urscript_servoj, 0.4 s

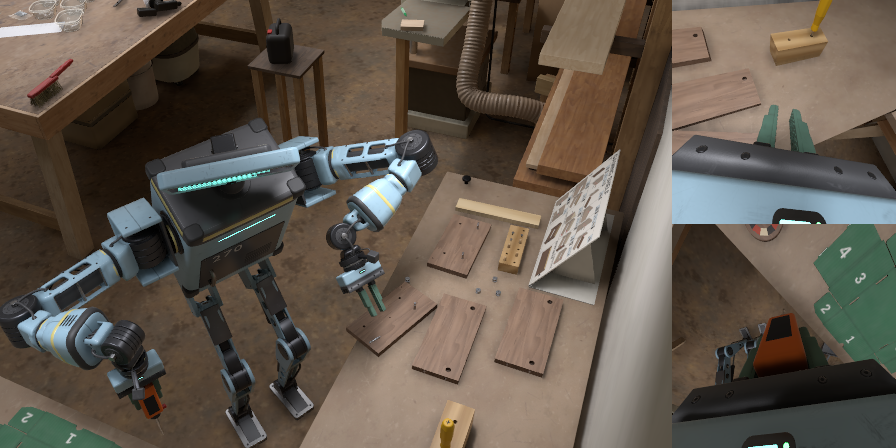R joints 125 80 -84 117 97 -101 -142, 406 -416 1004, 1 0 -100, 0 -100 0, 42. L joints 144 43 -118 135 50 -73 -78, 504 170 994, 71 1 -70, 1 -100 0, 18. Torso joints 402. Base. Camera 1390 -483 2312, -63 39 -68, 56 82 -5
servoj([2.1818, 1.4022, -1.4694, 2.0486, 1.6953, -1.7647, -2.4826]) # right
rq_move(158) # right
servoj([2.5179, 0.7434, -2.0636, 2.3523, 0.8795, -1.2826, -1.3598]) # left
rq_move(214) # left
set_torso([0.402])
set_base([0.000, 0.000, 0.0000])

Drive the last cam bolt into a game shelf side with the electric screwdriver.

servoj([2.1831, 1.4012, -1.4684, 2.0475, 1.6962, -1.7670, -2.4826]) # right
rq_move(181) # right
servoj([2.4626, 0.6661, -2.0405, 2.3056, 0.9556, -1.4018, -1.1831]) # left
rq_move(200) # left
set_base([0.000, 0.001, 0.0008])
